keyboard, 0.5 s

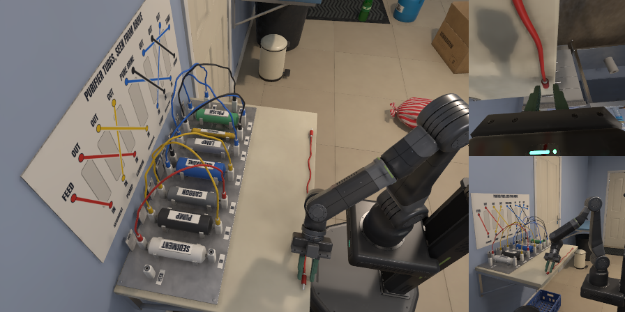R 207 972 301, -13 71 -69, 98 -1 -19, 25. Base. Camera 999, 0 79 61, 100 0 0

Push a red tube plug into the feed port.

> f7
